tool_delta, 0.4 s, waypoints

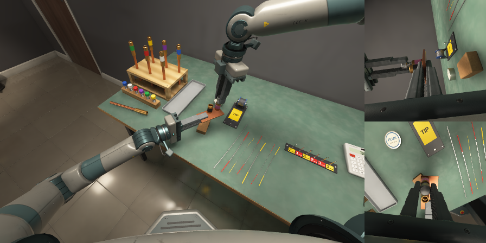R 152 400 439, -2 100 -1, 32 -1 -95, 23. L 92 465 394, 90 1 44, 0 100 -1, 6. Camera 579, 0 78 62, 100 0 0

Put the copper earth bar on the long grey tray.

R500500499500500501477 L500499499500499501522
